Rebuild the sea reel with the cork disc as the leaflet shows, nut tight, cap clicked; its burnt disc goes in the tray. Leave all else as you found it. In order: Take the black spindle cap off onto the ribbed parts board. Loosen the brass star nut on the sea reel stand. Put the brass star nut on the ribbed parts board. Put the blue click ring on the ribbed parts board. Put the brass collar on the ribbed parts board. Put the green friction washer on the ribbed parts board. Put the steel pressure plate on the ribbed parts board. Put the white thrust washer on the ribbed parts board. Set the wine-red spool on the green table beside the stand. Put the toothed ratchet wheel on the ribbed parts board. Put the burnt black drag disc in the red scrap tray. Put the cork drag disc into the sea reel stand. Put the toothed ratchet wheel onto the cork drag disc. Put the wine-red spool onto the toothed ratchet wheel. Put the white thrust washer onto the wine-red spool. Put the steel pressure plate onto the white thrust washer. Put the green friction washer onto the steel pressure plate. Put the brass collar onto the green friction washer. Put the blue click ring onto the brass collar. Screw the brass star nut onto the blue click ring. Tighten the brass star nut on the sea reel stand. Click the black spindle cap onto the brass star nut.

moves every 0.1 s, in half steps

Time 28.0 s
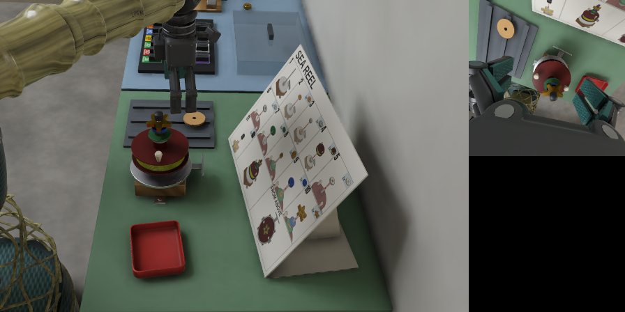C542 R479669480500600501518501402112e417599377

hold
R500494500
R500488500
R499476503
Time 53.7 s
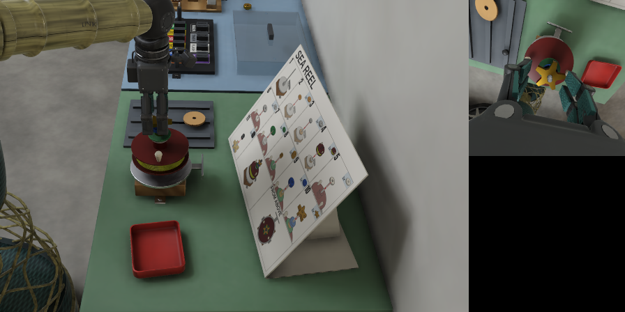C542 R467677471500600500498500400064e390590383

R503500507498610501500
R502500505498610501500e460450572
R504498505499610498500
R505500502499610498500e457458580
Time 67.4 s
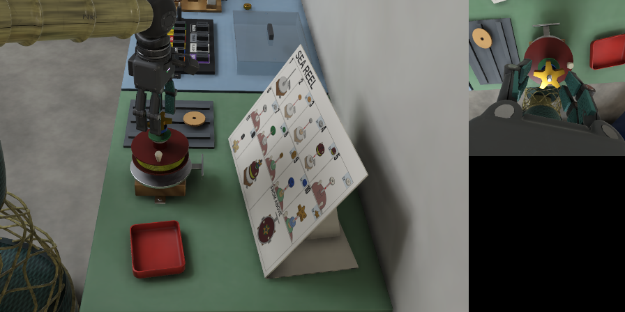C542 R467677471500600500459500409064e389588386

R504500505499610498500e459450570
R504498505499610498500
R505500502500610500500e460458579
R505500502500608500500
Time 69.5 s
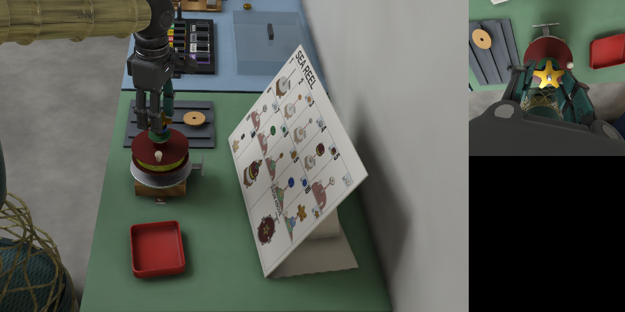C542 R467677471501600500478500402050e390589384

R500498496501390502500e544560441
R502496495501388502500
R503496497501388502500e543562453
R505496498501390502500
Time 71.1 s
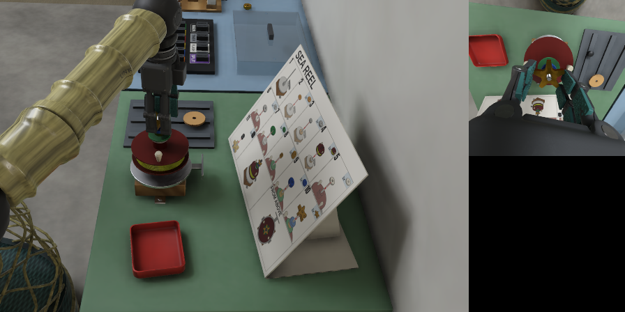C542 R470677469501600500505500600050e420636362

R499486507499412503500e520530506
R500490504499454503500
R499500503501486502500
R498500501500498500500
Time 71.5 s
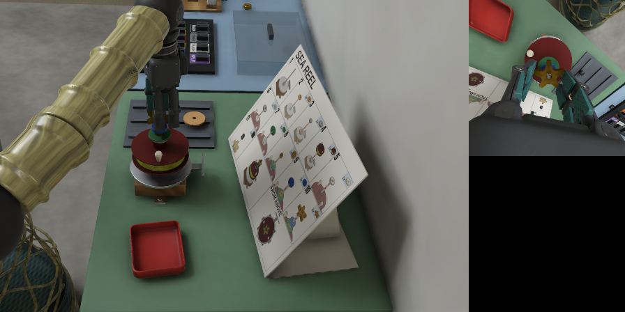C542 R470675470500600500465500594050e422640363

hold
R498494501
R498482501
R498464501500502500500e481458506
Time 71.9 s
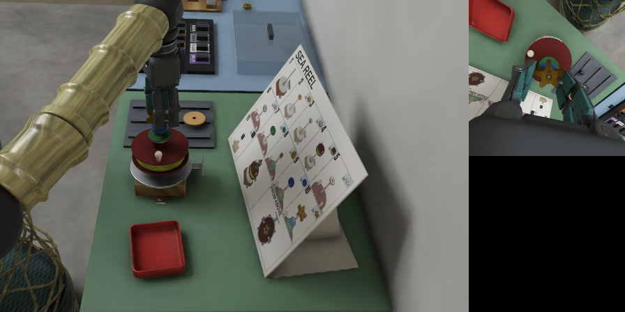C542 R470673470500600500465500594050e422639363

R499442503500510500500e471434513
R494432507500524500500
R489448516500542500500
R482470528500560500500e483452525
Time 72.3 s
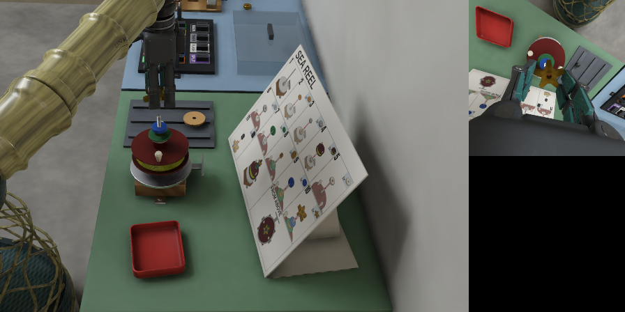C542 R469661472500600500483500599050e416626366

R470488546500574500500e483452531
R461500556499582498500e481446537
R459508560500588500500e477442543
R459514560500594500500e474440544
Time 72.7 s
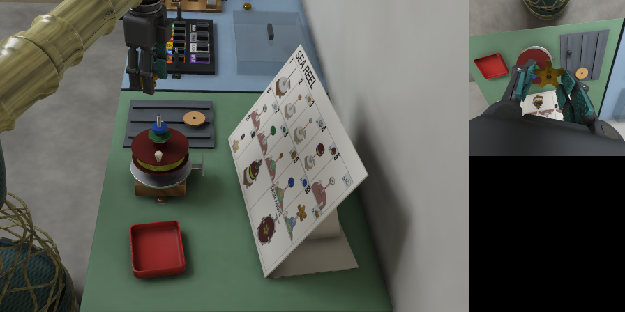C542 R461661483500600500542500591050e412614374

R461522556500598500500e473442547
R464528553500598500500e471442548
R466536548500600500500e467442549
R469544544502604499500e464442553
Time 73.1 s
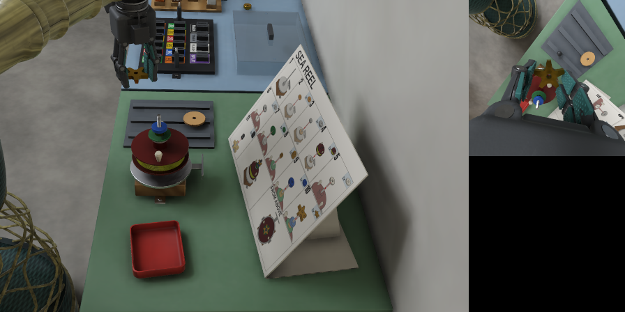C542 R453667495500600499593500538050e406601386

R473550538501606497500e463444555
R479556531500608500500e461446561
R483564525500610500500e459450566
R485572522500608500500e460452572
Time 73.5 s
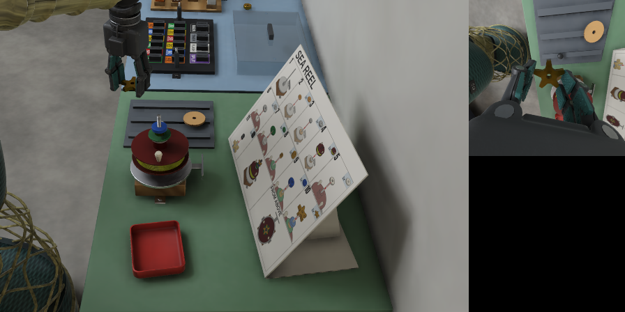C542 R449680502500600500591500458050e397589399

R489578514500606500500e462456578
R492584508499608498500e466462582
R497586503499600498500e482478573
R498582501499590498500e489486570
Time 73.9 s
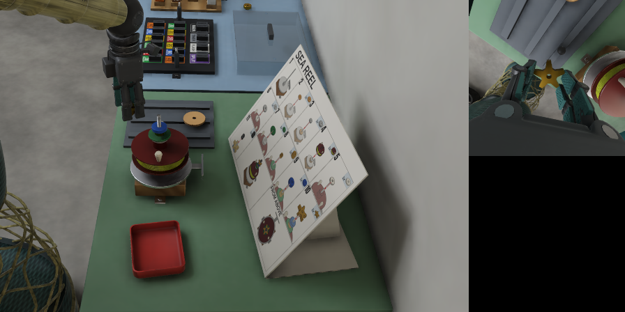C542 R447698504500600500533500406050e391581417

R500566500500564500500
R498542501
R500522500
R499508498500500500500
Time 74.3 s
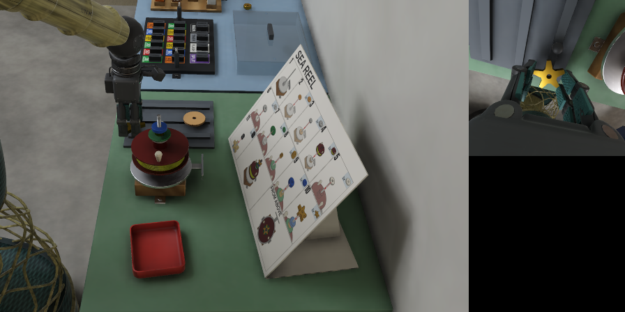C542 R447709504500600500506500400050e392581425

R500500500
hold
hold
R500504500
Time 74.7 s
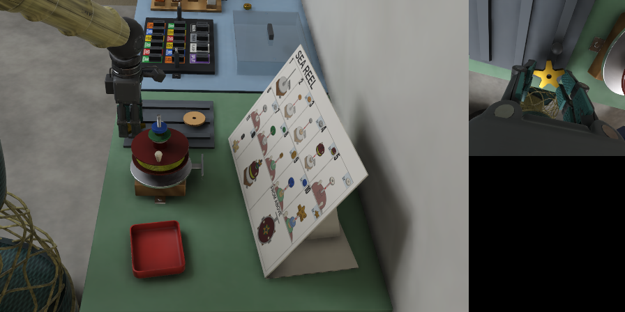C542 R447709504500600500505500400050e392581425

R498510501
R498514501
R498512501500500500514
R498508501
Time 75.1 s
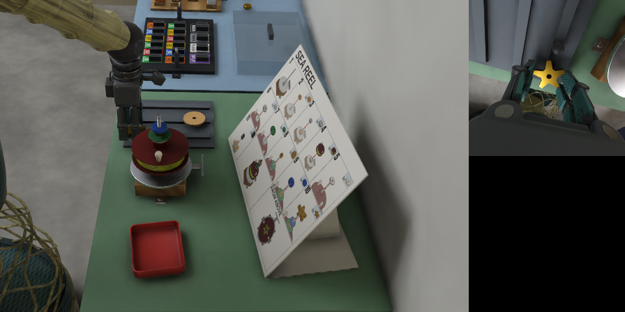C542 R447712504499600500505500400051e393582426

hold
hold
hold
R500492500
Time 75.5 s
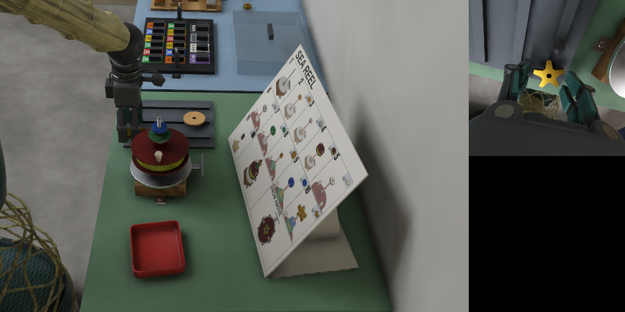C542 R447712504499600500505500400064e393582426

R500478500
R500454500
R500428500e471484473
R504410498500502500500e465482465
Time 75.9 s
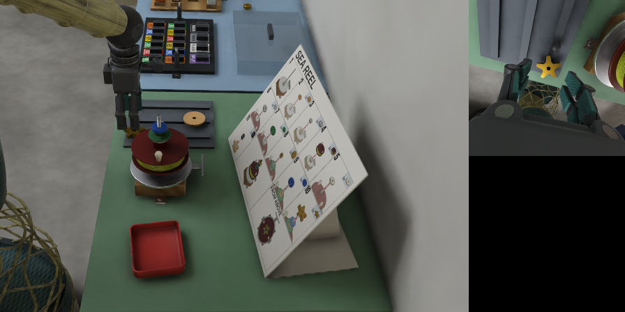C542 R447700504500600500505500400064e388579423

R506400493e462482464
R511398484e465484461
R517400473500500500495e469488459
R528410459e474492457
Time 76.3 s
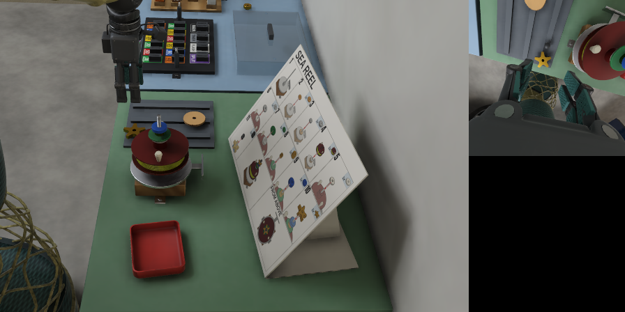C542 R450678500500600500505500400059e380576414

R537420445500502500491e483498451
R545436432e491504449
R551456421498500501493e498510451
R553474418498500501500e505514452
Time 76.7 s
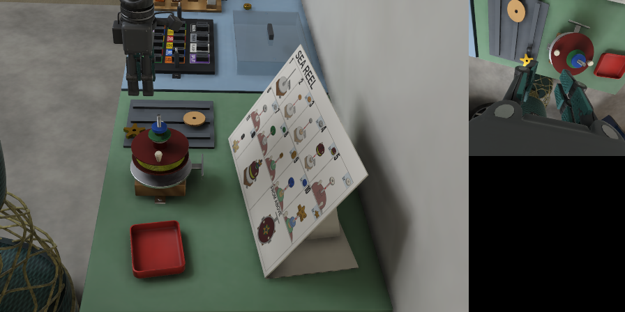C542 R460665484500600500504500400044e378577403

R552488420e510516454
R545510432500502500500e513516464
R532534453e516514476
R517556475e519514489
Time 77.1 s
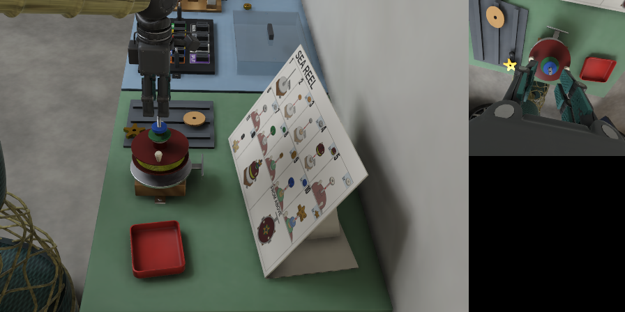C542 R468669471499600501503501400044e381580395

R507568490e522512499
R501562497e519510503
R498542501e512506503
R498522501e505502502
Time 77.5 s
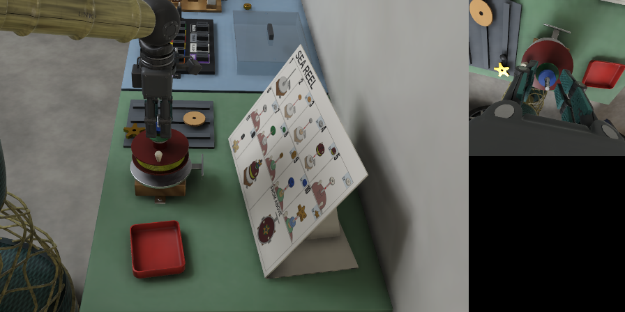C542 R468681470499600500503500400044e385582394

Re503500501
hold
hold
R498500501500500500478
hold
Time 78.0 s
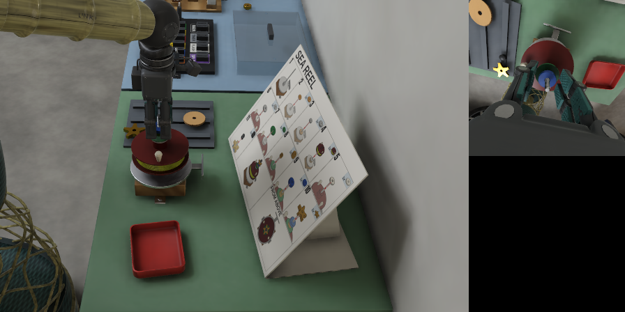C542 R468681470500600500503500400038e385582394

hold
hold
hold
R501492502500500500491
